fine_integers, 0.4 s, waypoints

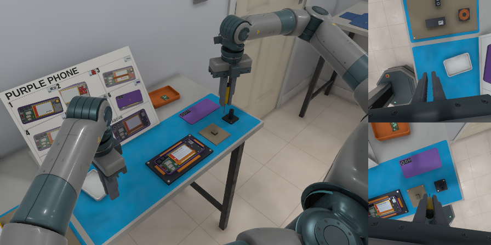R 536 -118 962, 0 1 -100, -47 -88 -1, 14. L 513 372 939, 0 0 -100, 100 -2 0, 13. Base. Camera 83 537 1545, 53 -53 -66, -70 -71 0
53624,-11761,96211,-30369,7599,0,1408,51340,37219,93883,22458,21951,8,1268,0,0,0

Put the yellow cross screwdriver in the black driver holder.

53840,-16844,95940,-30904,-5633,-11,12,51315,37212,93879,22462,21957,13,1268,0,-7,-1
